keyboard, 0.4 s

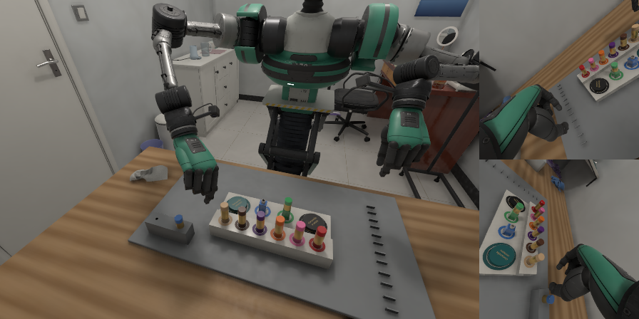R -92 363 367, -13 97 -20, 68 -5 -73, 17, tips 15 24 125, 15 70 126, 7 43 74, -10 40 66, -22 39 59. L 342 322 415, -1 100 1, 31 -1 95, 15, tips 15 -26 125, 16 -68 126, 6 -43 74, -10 -40 66, -21 -39 60. Base. Camera 1292, 0 59 81, 100 0 0

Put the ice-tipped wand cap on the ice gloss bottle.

R> a47 f24 s15 i8 e8 l7 x1
